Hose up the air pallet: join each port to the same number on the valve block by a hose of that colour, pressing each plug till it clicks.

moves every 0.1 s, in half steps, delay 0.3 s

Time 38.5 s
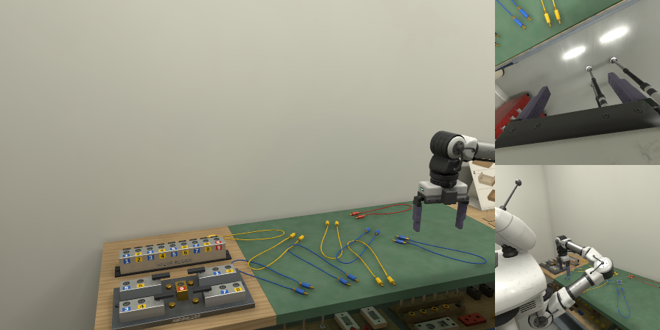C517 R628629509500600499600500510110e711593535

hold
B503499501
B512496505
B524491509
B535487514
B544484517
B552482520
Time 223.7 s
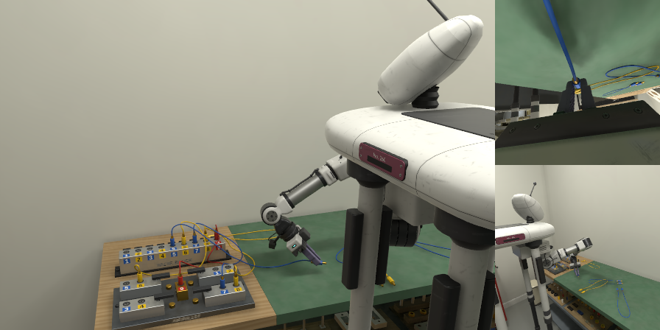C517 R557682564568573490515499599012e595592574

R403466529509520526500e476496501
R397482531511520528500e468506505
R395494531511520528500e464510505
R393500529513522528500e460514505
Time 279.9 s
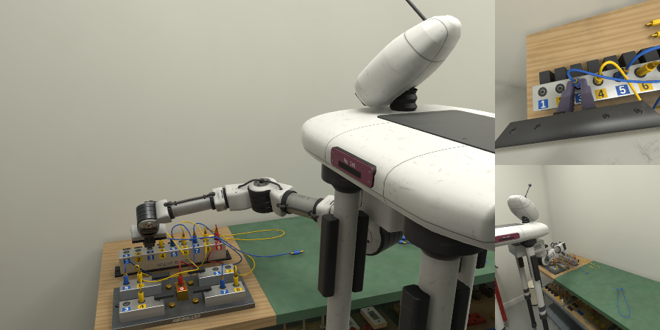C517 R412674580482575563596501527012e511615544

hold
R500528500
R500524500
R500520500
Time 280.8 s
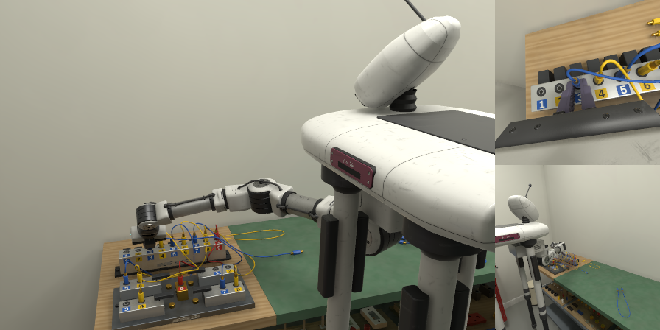C517 R412675581482576563596500527012e511615544

hold
hold
R500498498500500500513
hold
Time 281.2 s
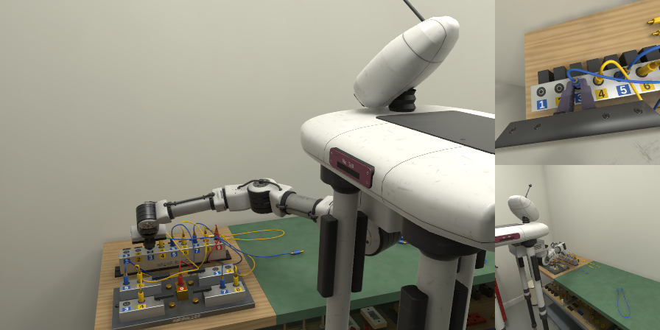C517 R412675581482577562596500527012e511615544

hold
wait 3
R502494496
R504482488
R507470478500498500500
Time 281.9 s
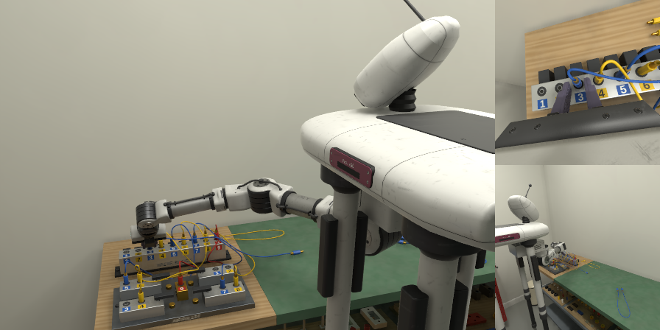C517 R412675580482577562596500527025e511615544

R509460468496494498500
R513460470492492496500e518466516
R521470479490490496500e527474523
R534482491486484494500e541484535
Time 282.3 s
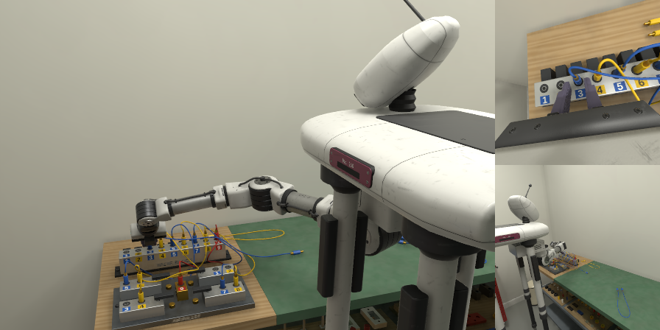C517 R413670577481577561596500529025e513612546

R552492503480478491500e559490546
R562494508476476489500e569492548
R566496510476474489500e573498546
R566498510478474487500e567502538
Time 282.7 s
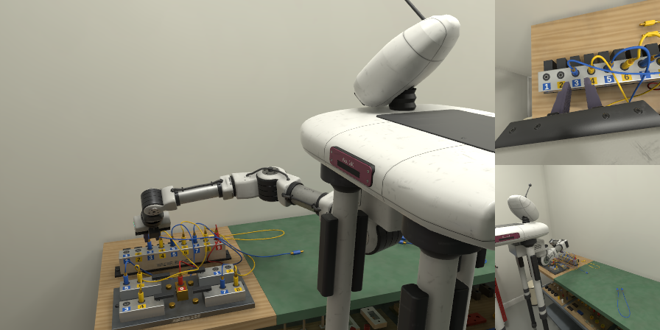C517 R417665573479582554593500536025e519608551

R566502512478474485500e561500530
R566504514478474485500
R568500514478474483500
R568502512479474481500
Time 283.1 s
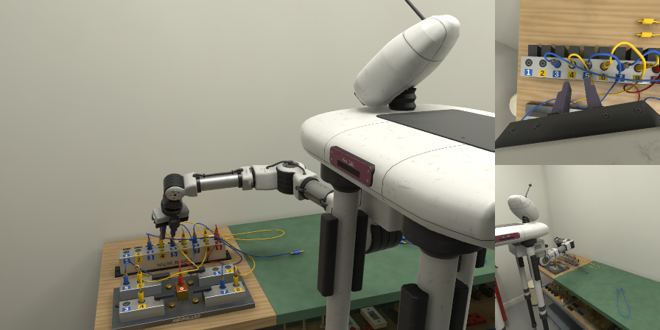C517 R431663575478591535584500554025e534607561

R566502512481474480500
R566504514481474480500e528496509
R566504514483474478500
R566504512485474478500
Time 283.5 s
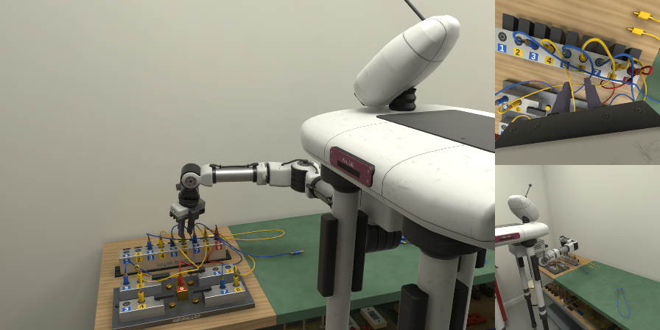C517 R448663578486598514570500571025e547608566

R566504512485474478500
R566508512485474476500
R566508512487474476500e508496504
R566508512489476476500e506494504
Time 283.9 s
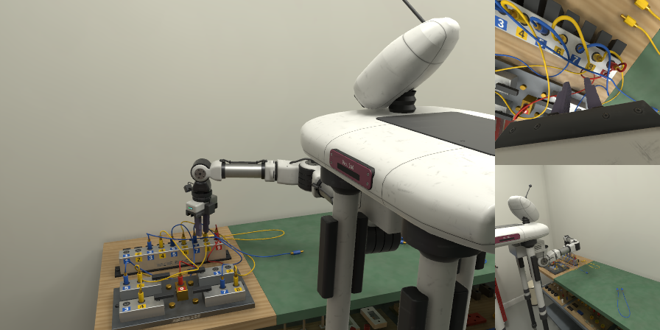C517 R462664580500600501554500584025e553608568

R566510512489474474500e504498502
R564514512491474474500e504490500
R564510512493474474500e504468498
R566510512495474474500e504456496
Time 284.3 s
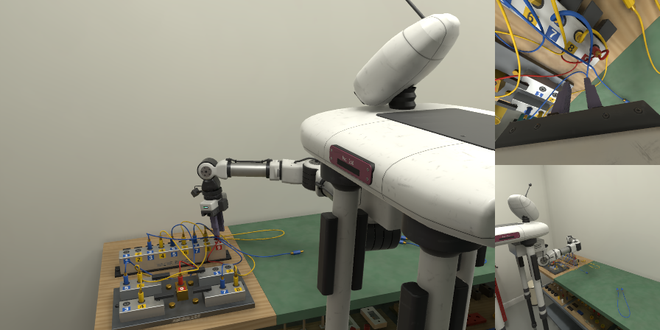C517 R475665583515599494539500592025e555607568

R564510512495474474500e502464496
R564514512497474474500e500468496
R564514512497474474500e502472496
R564514512499474474500e500474496
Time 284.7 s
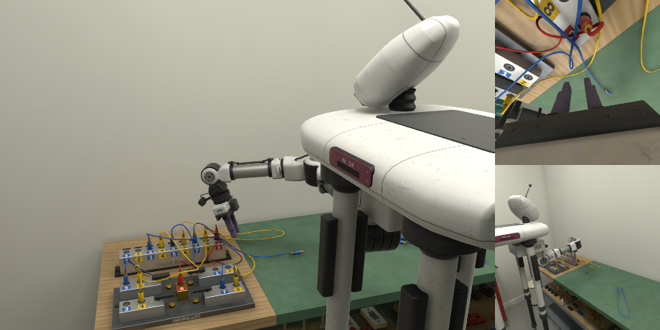C517 R489668585535593493519500598025e556602568

R562514512501474474500e498472494
R562516512501474474500e500480496
R562518512503474474500e504492500
R564520514505474474500e508498502
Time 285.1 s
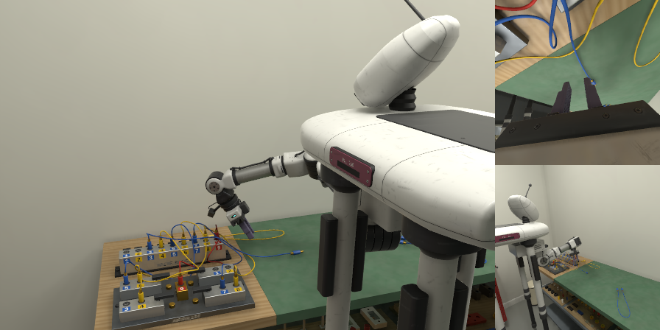C517 R504671588553585500499500600025e557596567

R564522514505476474500e510500502
R562526514505480480500e512504504
R554532513504486488500e518508506
R542530511502492494500e516510506
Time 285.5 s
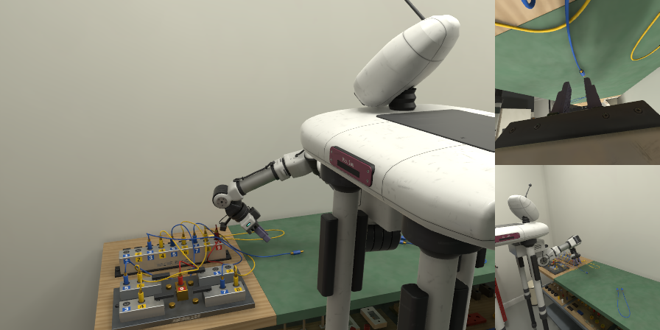C517 R518675591567572514479500598025e558593567

R526522507e510508504
R512512504
R504504502
hold
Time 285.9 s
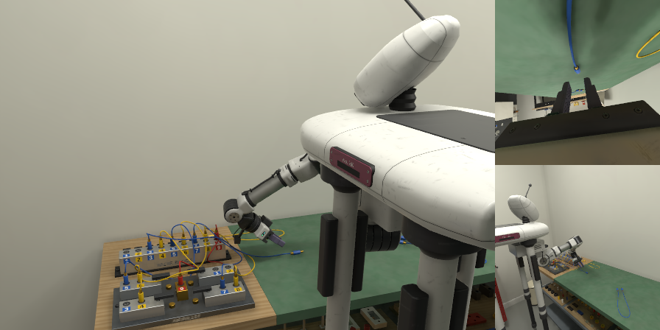C517 R530682594573564524469500595025e562594568

hold
R512504506
R526510509500500498500
R540518513
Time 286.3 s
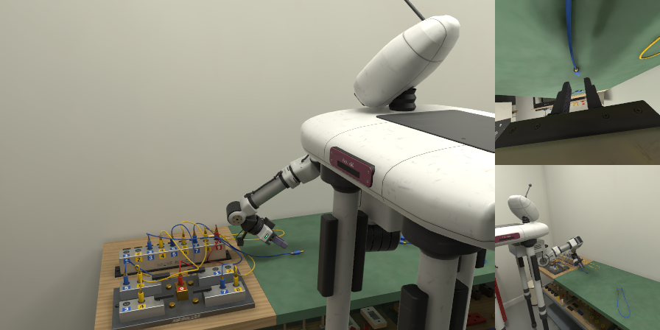C517 R531683594573564524468500595025e563595568

R544524515
R538528513e522506503
R526532507e510512504
R516528506e506516504
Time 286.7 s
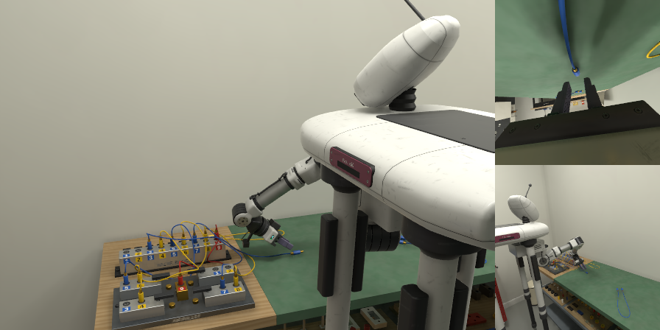C517 R538686597573564524468500595025e566595568

R508520504e502512502
R504512502
R502506500
hold
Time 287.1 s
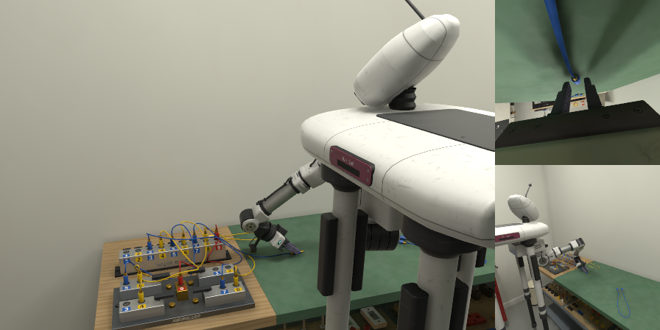C517 R543692598573564524469500595025e569598569

R500502500500500500474
hold
hold
hold
hold
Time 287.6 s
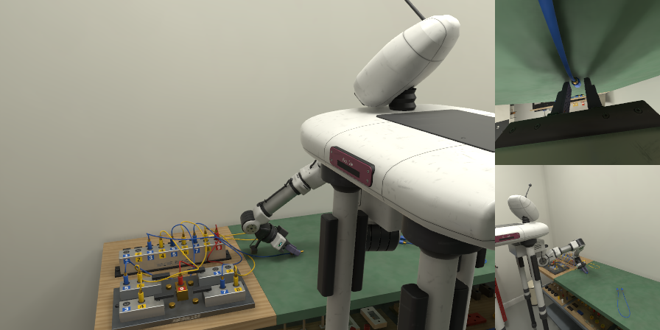C517 R543693598573564524469500595025e569599569

hold
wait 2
R500484500
R500466498
R500444498498504506500
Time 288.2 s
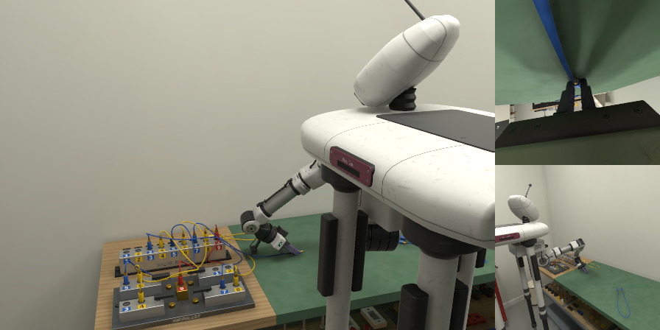C517 R543693598573564524468500595012e569599569

R498428498496508512500e530446489
R496418496494512518500e542440485
R492414492493518526500e551440481
R486414488493520530500e553444479
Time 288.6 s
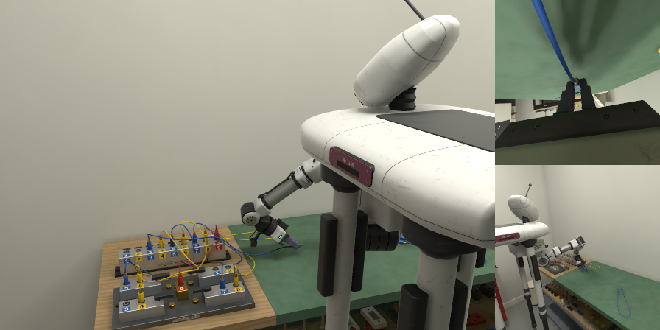C517 R543684598571566522470500595012e572594569

R480414485493520530500e558466482
R475416479495520530500e560484486
R473418477495522532500e552480483
R467418473497522532500e546486485
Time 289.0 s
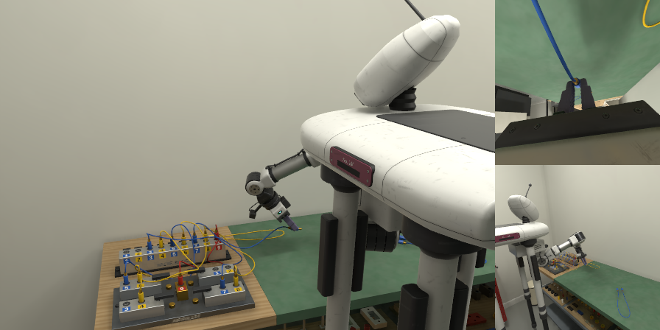C517 R540663596557582509484500599012e585580564

R463418469499522530500e540500491
R459420467499522530500e532494489
R457420465501522530500e526484485
R455420463503524530500e524500493
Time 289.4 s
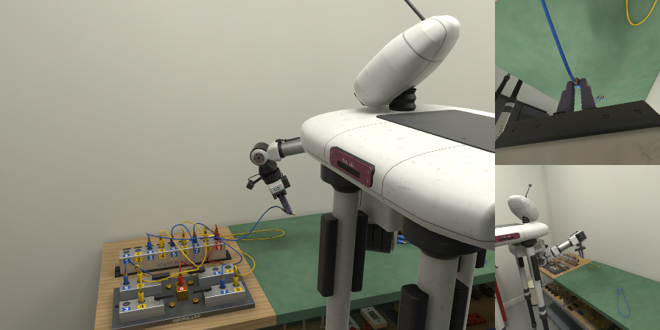C517 R534647591539592501498500600012e594577561

R453418461503524530500e520502495
R453416461503524528500e514486488
R451414459505524528500e508488492
R449414459507524528500e502496498
